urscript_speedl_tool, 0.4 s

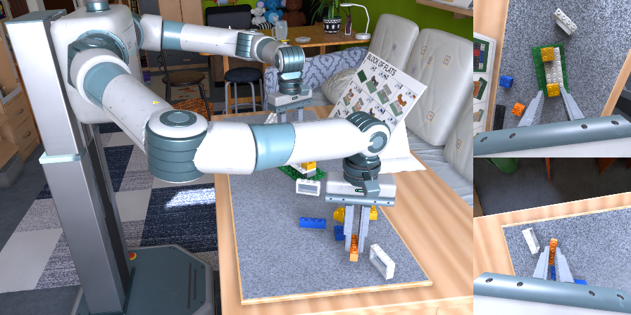R 214 575 665, 0 100 0, -98 0 22, 14. L 132 545 1117, 0 100 0, -88 0 -47, 43. Base. Camera 630, -3 47 88, 100 6 0

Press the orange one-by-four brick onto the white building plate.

speedl(in_tool([-0.232, 0.102, -0.061, -0.01, 0.00, -0.43]), a=5) # right
rq_move(255) # right
speedl(in_tool([-0.189, -0.133, -0.048, 0.00, 0.00, 0.00]), a=5) # left
rq_move(169) # left
set_base([0.000, 0.000, 0.000])
